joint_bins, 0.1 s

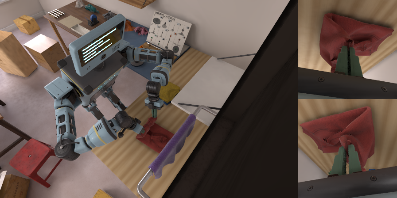R joints 118 39 -79 110 -99 76 -19, 534 -94 912, 26 32 -91, -96 4 -26, 7. L joints 121 31 -84 108 -100 74 -5, 530 41 911, 26 -32 -91, 96 15 23, 3. Torso joints 336. Base. Camera 862 -385 1854, -38 44 -81, 79 61 -4

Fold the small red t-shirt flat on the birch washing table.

131 125 124 121 126 125 126 16 128 126 128 121 125 126 124 0 128 128 128 128
